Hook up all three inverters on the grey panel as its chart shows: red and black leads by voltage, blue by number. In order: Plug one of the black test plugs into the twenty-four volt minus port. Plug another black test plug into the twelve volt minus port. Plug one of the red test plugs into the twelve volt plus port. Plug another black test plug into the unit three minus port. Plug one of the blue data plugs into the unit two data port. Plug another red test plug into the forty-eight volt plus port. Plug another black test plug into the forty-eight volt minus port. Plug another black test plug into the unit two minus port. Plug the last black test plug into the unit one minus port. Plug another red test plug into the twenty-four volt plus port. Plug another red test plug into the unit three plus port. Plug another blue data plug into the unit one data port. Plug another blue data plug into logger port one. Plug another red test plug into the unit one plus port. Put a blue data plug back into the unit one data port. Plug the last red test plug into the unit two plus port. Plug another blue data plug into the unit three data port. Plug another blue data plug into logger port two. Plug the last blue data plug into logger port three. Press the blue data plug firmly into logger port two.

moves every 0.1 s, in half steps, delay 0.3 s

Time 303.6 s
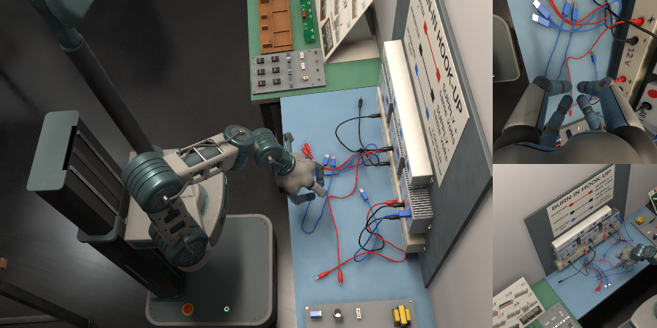C560 R498808401539592505576472441026t500476657i522500658m500522657r477500658e420713365

R528554547515414492500i499500500
R528554544518416486500m500499500r501500500e591544499
R524554536518428484500r501500500e583552495
R517554526518444484500
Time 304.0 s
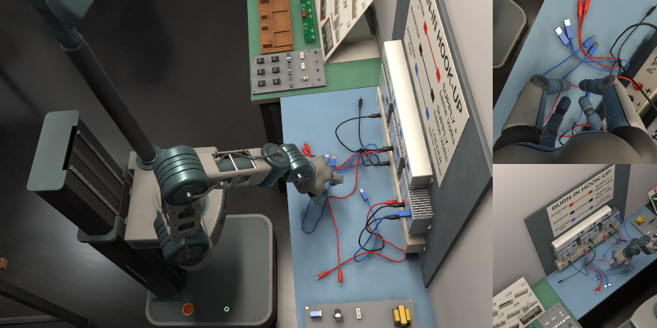C560 R504820411526592531597474495028t500477657i524500658m500523658r476500658e437718368

R509554517512466490500t500501501i499500500m500499500r501500500
R505552510505484494500
R502540504503494497500t500501500
R500526500t500506500i495500500m500495500r505500500
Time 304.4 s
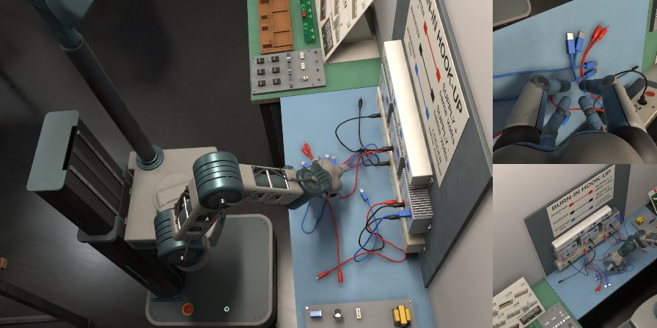C560 R508831419515585550586463535027t500477657i523500658m500523658r477500658e452727368

R500514497i495500500
R499512499i495500500m500495500r504500501
R500512500t500504501i494500500m500495500r503500501
Rt500503501i494500500m500495500r503500501
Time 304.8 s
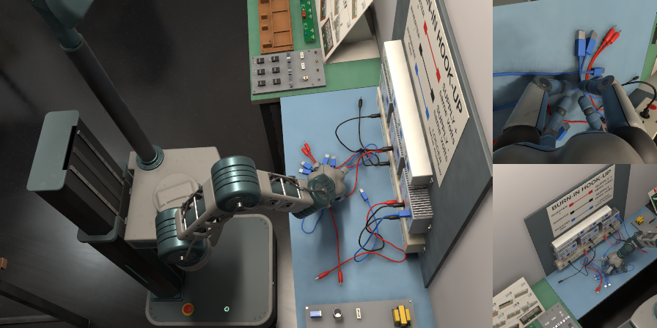C560 R508838420514584553584461539019t500482657i520500658m500520658r481500657e456730368

R500510500t500503501i494500500m500495500r503500501
R500510503t500503501i494500500m500494500r503500501
Rt500504501i494500500m500494500r503500501
R500510503t500499500i493500499m500494499r504500500
